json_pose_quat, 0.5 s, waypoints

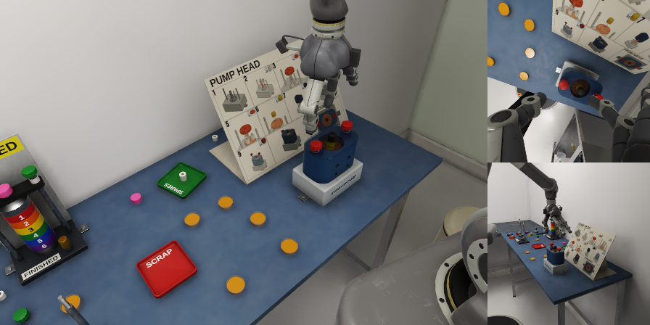R 534 -42 253, 1 -2 -100, 61 -80 2, 76, tips 0 -54 176, 30 124 157, 0 45 178, -30 124 157. Base. Camera -13 329 703, 70 -23 -68, -37 -92 -7
{"arm": {"position": [0.534, -0.042, 0.253], "rotation": [0.011, 0.948, 0.320, 0.003], "gripper": 0.076, "thumb": [0.000, -0.054, 0.176], "index": [0.030, 0.124, 0.157], "middle": [0.000, 0.045, 0.178], "ring": [-0.030, 0.124, 0.157]}, "base": [0.000, 0.000, 0.000]}

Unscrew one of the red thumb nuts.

{"arm": {"position": [0.533, -0.093, 0.223], "rotation": [0.017, 0.989, 0.149, 0.004], "gripper": 0.069, "thumb": [0.000, -0.047, 0.176], "index": [0.030, 0.125, 0.157], "ring": [-0.030, 0.125, 0.157]}}
